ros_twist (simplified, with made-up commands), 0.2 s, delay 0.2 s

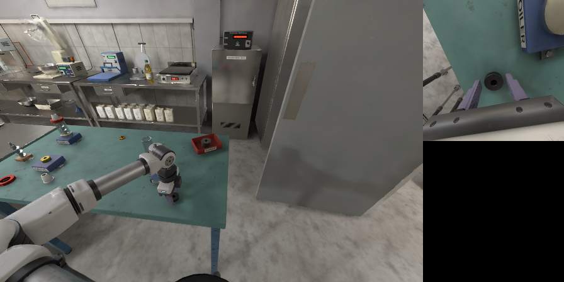R 659 93 24, 0 -1 -100, 96 -26 0, 54. Base. Camera 256 -13 599, 79 -12 -60, -14 -99 0

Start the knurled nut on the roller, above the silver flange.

twist: {linear: {x: 0.000, y: 0.000, z: -0.003}, angular: {x: 0.00, y: 0.00, z: 0.00}}
gripper: {position: 0.054}
cmd_vel: {linear: {x: 0.000, y: 0.000}, angular: {z: 0.00}}
